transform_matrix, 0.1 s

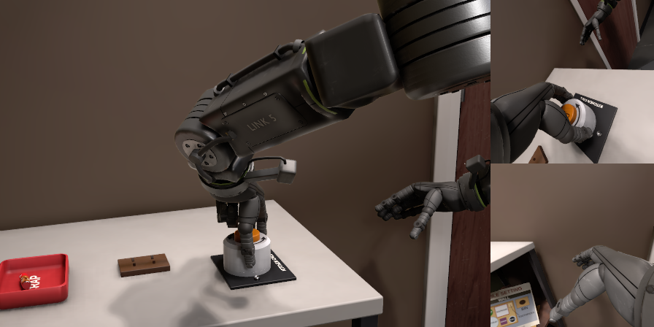R 381 -66 829, 60 53 -60, 73 -68 12, 81, tips 13 -10 103, 18 89 104, 3 90 105, -11 90 102, -24 88 86. L 500 275 890, -1 0 -100, -23 97 0, 51, tips 20 -9 105, 21 -71 105, 5 -73 105, -9 -36 47, -18 -35 43. Base. Camera 175 963 1207, 42 -87 -26, -90 -43 -2
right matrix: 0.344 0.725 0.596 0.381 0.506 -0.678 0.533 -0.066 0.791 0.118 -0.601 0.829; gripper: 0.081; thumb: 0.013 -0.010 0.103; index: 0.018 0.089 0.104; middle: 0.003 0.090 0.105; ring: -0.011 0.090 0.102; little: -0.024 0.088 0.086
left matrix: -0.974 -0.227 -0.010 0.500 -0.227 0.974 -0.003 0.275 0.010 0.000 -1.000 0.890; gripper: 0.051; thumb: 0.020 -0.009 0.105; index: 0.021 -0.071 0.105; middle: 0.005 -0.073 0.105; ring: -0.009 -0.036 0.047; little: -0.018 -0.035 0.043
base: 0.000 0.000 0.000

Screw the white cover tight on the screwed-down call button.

right matrix: 0.345 0.725 0.596 0.382 0.506 -0.678 0.533 -0.065 0.791 0.118 -0.601 0.828
left matrix: -0.972 -0.235 0.001 0.504 -0.235 0.972 0.002 0.275 -0.002 0.002 -1.000 0.891; gripper: 0.037; thumb: 0.013 -0.020 0.103; index: 0.020 -0.066 0.105; middle: 0.006 -0.066 0.104; little: -0.018 -0.034 0.043
